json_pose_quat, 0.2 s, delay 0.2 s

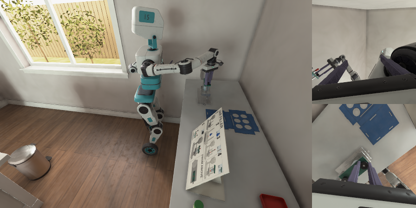R 550 -147 213, 0 0 -100, -83 -56 0, 28. L 179 188 328, 44 -46 77, -79 22 58, 128. Base. Camera 251 -1270 823, -12 79 -60, 99 10 -6
{"right": {"position": [0.550, -0.147, 0.213], "rotation": [0.000, 0.882, -0.471, 0.001], "gripper": 0.028}, "left": {"position": [0.179, 0.188, 0.328], "rotation": [0.780, 0.333, 0.054, 0.527], "gripper": 0.128}, "base": [0.000, 0.000, 0.000]}

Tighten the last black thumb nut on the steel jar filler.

{"right": {"position": [0.550, -0.146, 0.213], "rotation": [0.000, 0.879, -0.477, 0.001], "gripper": 0.040}}
